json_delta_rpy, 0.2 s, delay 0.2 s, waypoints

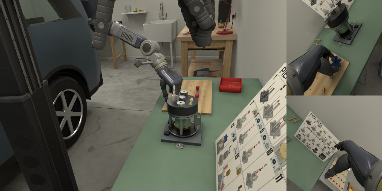R 369 -392 1248, 0 0 -100, 100 0 0, 96, tips 15 -12 123, 21 106 124, 4 106 125, -13 107 122, -28 104 102. L 407 157 894, 2 -2 -100, -73 68 -3, 12, tips 15 -28 124, 15 -66 125, 7 -45 63, -10 -42 56, -22 -42 51. Base. Camera 387 -644 1288, -11 90 -42, 99 8 -8

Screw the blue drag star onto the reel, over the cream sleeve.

{"right": {"position": {"x": -0.3, "y": -0.6, "z": -0.1}, "rotation": {"roll": 0.0, "pitch": -0.1, "yaw": 0.0}}, "left": {"position": {"x": 6.0, "y": -10.6, "z": 40.2}, "grip": 0.01, "thumb": {"thumb_x": 0.6, "thumb_y": -13.4, "thumb_z": -3.5}, "index": {"index_x": 1.8, "index_y": 13.1, "index_z": -3.7}, "middle": {"middle_x": 0.0, "middle_y": -0.1, "middle_z": -0.2}, "ring": {"ring_x": -0.1, "ring_y": -0.2, "ring_z": -0.2}, "little": {"little_x": 0.3, "little_y": -0.1, "little_z": -0.2}}, "base": {"forward": 0.1, "left": -0.5, "turn_left": 0.0}}
